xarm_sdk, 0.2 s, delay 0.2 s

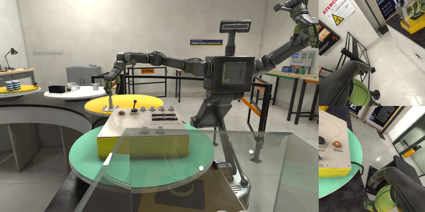R 143 -774 246, -1 -1 -100, 72 -70 0, 32, tips 14 23 124, 24 70 126, 7 71 125, -10 40 66, -21 39 60. L 475 95 504, 0 0 -100, -100 0 0, 96, tips 15 12 123, 21 -106 124, 4 -106 125, -13 -107 122, -28 -104 102. Base. Camera 1251 -665 464, -95 14 -27, 15 99 0
right.set_servo_cartesian([143.4, -773.7, 246.5, 180.0, 0.5, 45.7])
right.set_gripper_position(287)
right.move_thumb(14.4, 23.0, 124.0)
right.move_index(23.7, 70.1, 125.6)
right.move_middle(6.7, 70.9, 125.2)
right.move_ring(-9.8, 40.5, 66.1)
right.move_little(-21.1, 39.3, 59.8)
left.set_servo_cartesian([475.5, 94.7, 503.5, 179.9, 0.1, -90.0])
left.set_gripper_position(850)
left.move_thumb(15.1, 12.0, 123.1)
left.move_index(21.1, -105.6, 124.2)
left.move_middle(4.0, -106.2, 125.3)
left.move_ring(-12.5, -106.9, 121.5)
left.move_little(-28.1, -104.4, 102.2)
base.move(0.0, 0.0, 0.0)

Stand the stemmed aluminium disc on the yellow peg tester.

right.set_servo_cartesian([42.0, -798.3, 246.9, 180.2, 0.6, 47.3])
right.set_gripper_position(290)
right.move_thumb(14.6, 22.3, 124.1)
right.move_index(23.6, 70.1, 125.6)
right.move_middle(6.7, 71.0, 125.1)
right.move_ring(-9.8, 40.5, 66.2)
right.move_little(-20.8, 39.4, 59.9)
left.set_servo_cartesian([475.3, 94.7, 503.6, 179.9, 0.1, -90.0])
base.move(-0.2, 0.0, 0.0)
